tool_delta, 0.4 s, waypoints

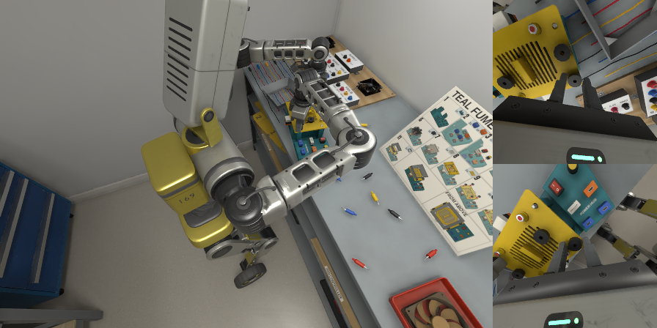R 139 685 618, 0 100 0, -43 0 -90, 31. L 210 685 781, 0 100 0, 43 0 90, 30. Base. Camera 1640, -9 83 55, 99 10 0

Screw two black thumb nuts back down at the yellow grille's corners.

R500500500500500571469 L500500500500500571470 B500500500
